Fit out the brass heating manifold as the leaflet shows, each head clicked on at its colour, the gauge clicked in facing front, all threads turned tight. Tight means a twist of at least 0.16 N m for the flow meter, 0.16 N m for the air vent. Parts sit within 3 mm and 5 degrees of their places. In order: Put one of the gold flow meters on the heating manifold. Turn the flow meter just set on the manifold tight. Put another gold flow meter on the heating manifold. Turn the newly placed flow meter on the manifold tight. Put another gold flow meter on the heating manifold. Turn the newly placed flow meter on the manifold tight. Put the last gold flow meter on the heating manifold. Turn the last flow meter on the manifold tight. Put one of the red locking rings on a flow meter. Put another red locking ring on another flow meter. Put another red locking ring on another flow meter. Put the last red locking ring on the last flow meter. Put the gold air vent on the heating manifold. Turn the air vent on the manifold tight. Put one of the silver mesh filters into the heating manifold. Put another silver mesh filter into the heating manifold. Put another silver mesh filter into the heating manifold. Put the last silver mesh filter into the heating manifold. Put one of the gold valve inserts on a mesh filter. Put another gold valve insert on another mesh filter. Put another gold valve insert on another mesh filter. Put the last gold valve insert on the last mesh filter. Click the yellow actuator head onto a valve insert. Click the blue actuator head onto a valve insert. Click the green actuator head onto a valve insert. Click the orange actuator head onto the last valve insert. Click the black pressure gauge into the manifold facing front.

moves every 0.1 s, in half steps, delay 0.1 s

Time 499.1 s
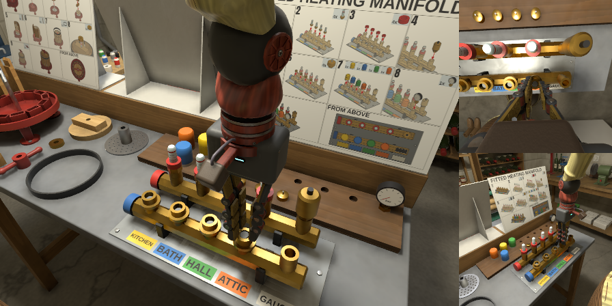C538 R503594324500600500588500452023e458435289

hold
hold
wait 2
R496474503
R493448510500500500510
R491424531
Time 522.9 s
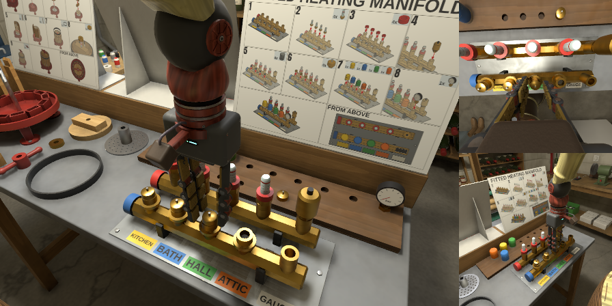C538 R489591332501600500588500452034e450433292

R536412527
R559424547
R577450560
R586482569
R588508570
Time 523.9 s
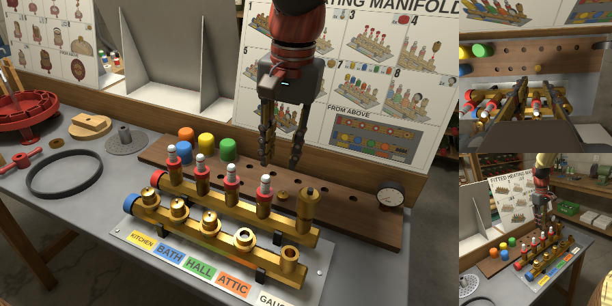C538 R523591358499600499588500452034e468447306

R514572512
R504548502
R499528497
R496508498
R496502498
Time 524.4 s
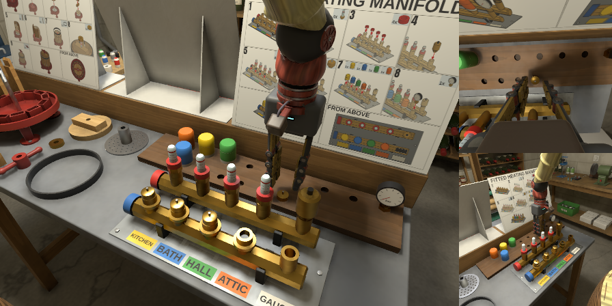C538 R525603360500600500588500452034e472455310

hold
hold
hold
hold
R498510499
R498526499
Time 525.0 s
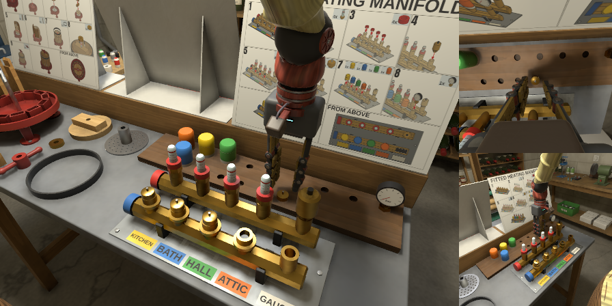C538 R525603360501600500588500452034e473455311

R496534498
R498530499500500500475
R496520498
R497512496
R498502499
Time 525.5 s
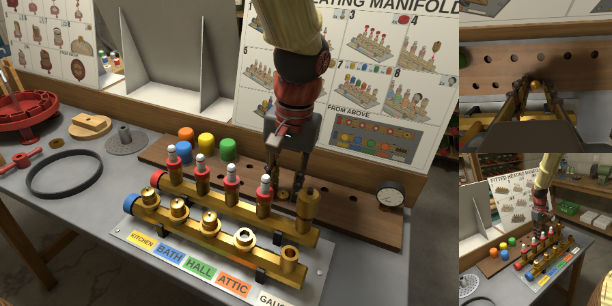C538 R525611360500600500588500452034e475460313

hold
hold
hold
R497474496
R495450496
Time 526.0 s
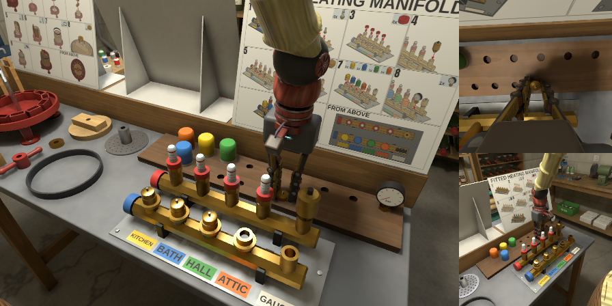C538 R525611360500600500588500452023e475461313

R495418493
R489404486
R487392480
R481396471
R472404457
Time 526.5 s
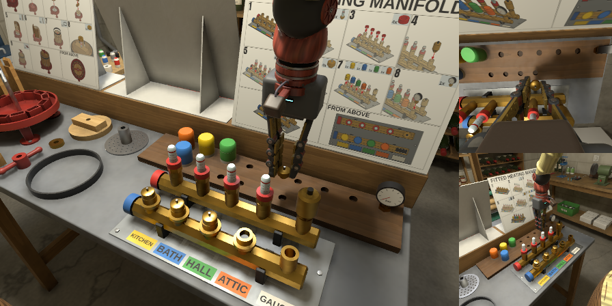C538 R523587356501600501588499452022e466444304

R465416445
R455434429
R449456417
R444488410
R445514413
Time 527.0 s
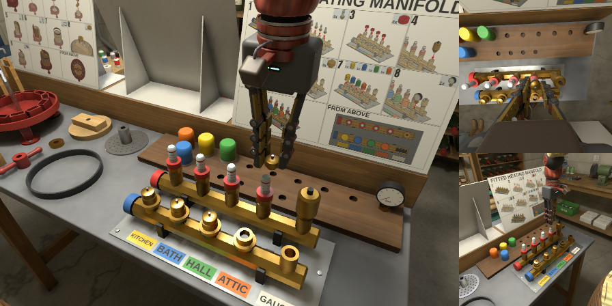C538 R512574339501600501588500452022e454430289

R450542420
R457558432
R469562454
R482554473
R491538487
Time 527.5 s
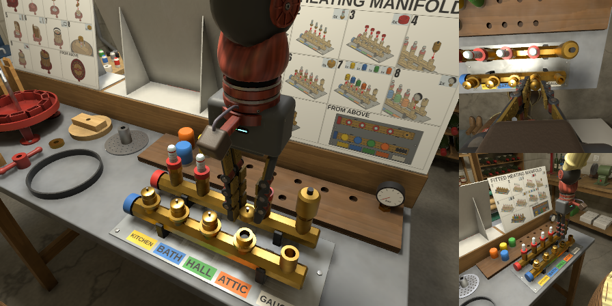C538 R503587324500600500588500452022e455432287

R495520496
R496506498
hold
hold
hold
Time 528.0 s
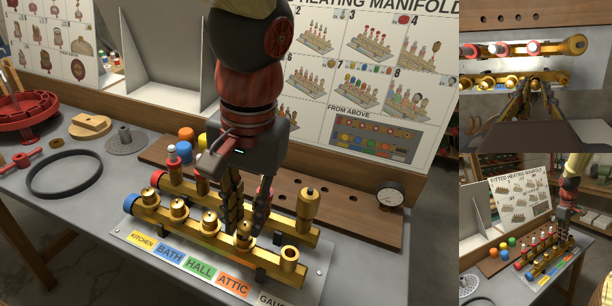C538 R503591324500600500588500452022e456434288

R498498499
R498502499
R498506499
R498506499
R498506499
R498506499
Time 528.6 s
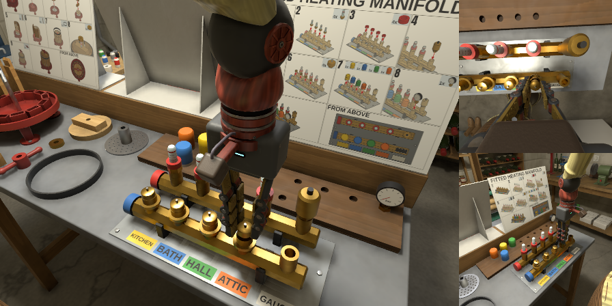C538 R503593324500600500588500452022e457435289

R496506498500500500512
hold
R498500499
R498498499
hold
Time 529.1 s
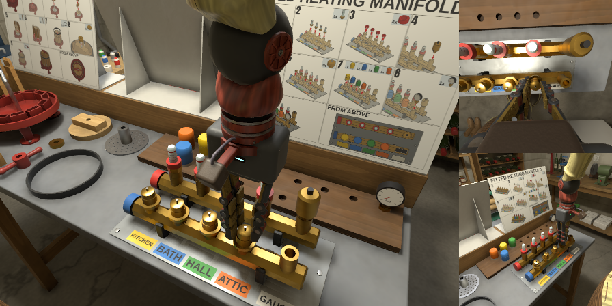C538 R503594324500600500588500452024e458436289

hold
hold
hold
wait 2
R497474501
R494448508
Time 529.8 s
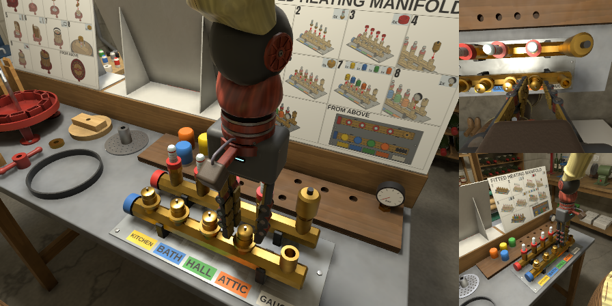C538 R503594324500600500588500452035e457435289

R490424529
R482420551500500500511
R478430576
R474452594
R473474605
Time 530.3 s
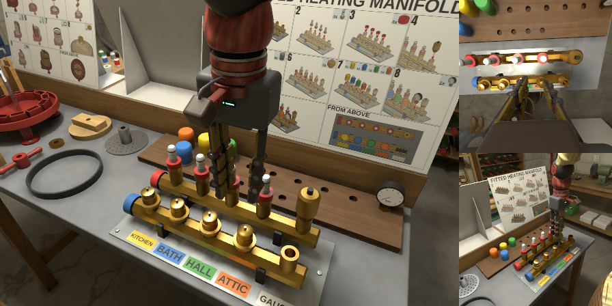C538 R499577336501600500588499452035e448428289

R471490608
R471500608
R470508606
R471516604
R471522604
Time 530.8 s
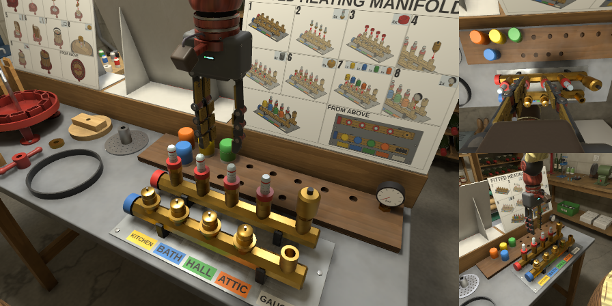C538 R493576361500600499588499452046e448433301

R471528604
R471532604
R473540600
R474544594
R478548576
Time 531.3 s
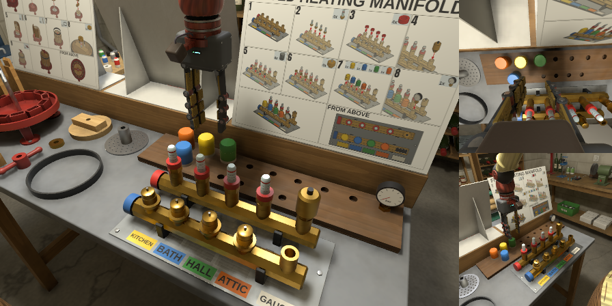C538 R486585391500600499588499452045e448447323

R483542556
R492532530
R497520512
hold
R499502497
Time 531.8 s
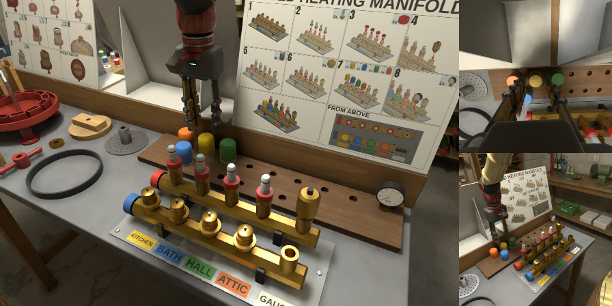C538 R483594401500600499588500452046e449454329

hold
hold
hold
hold
R499512497
R499526497
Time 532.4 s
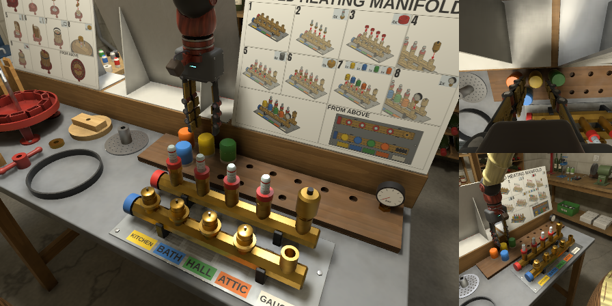C538 R483595401500600500588500452046e449455330

R499534497
R500530500500498500479
R498522499
R497514496
R499504497
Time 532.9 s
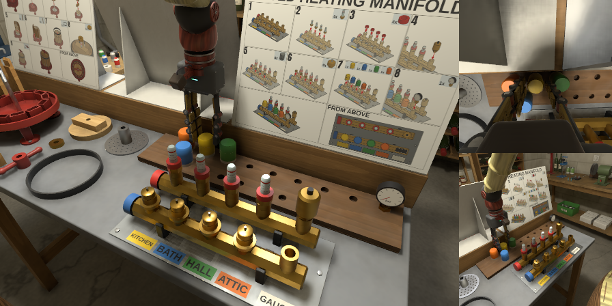C538 R483603401500600499588500453045e450459332

R499498497
hold
hold
R497472496
R495442491
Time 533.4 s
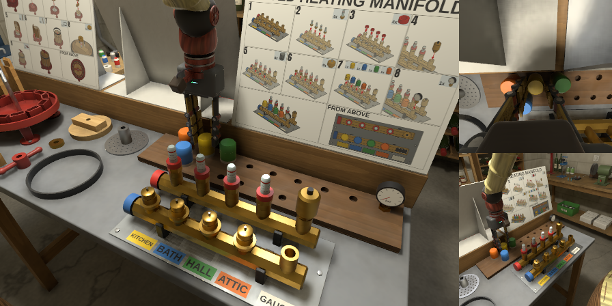C538 R483603401500600500588500453038e450459332

R491410478
R482400460
R474398443
R470406430
R464420418
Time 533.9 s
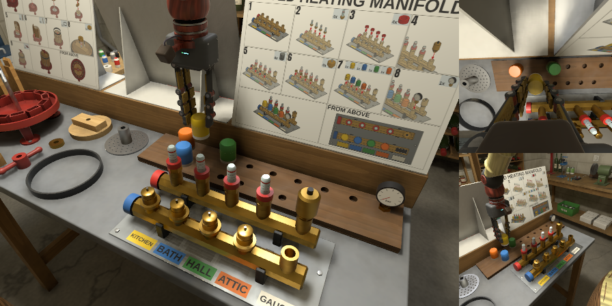C538 R480584394501600501588500453038e445444321

R462430410
R457444401
R455454396
R455474391
R455492391
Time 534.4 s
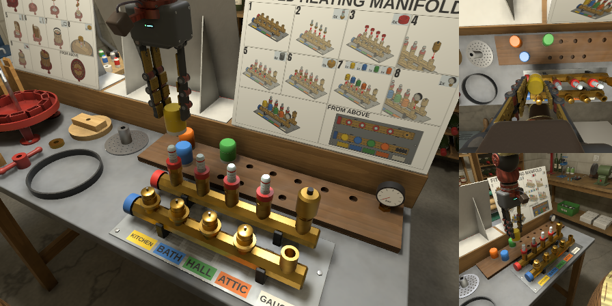C538 R469566369501600501588500453038e433425295

R456522398
R462548410499502502500
R474566436
R486566464
R495548487
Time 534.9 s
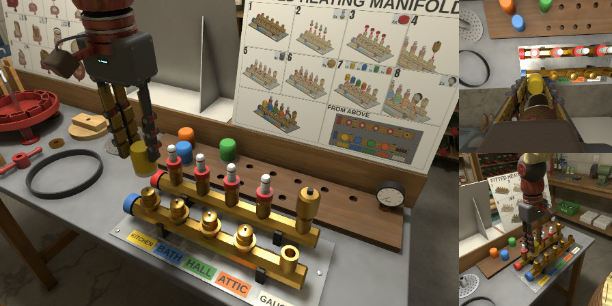C538 R460575348500600501588500452038e430424288

R498528495
R499508497
R498500495
hold
R501498498
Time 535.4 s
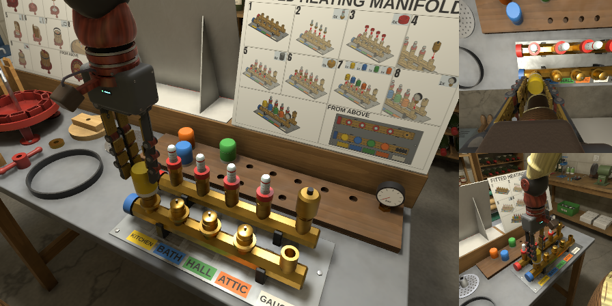C538 R459582347500600500588500452038e432427292

hold
hold
hold
hold
R499498497
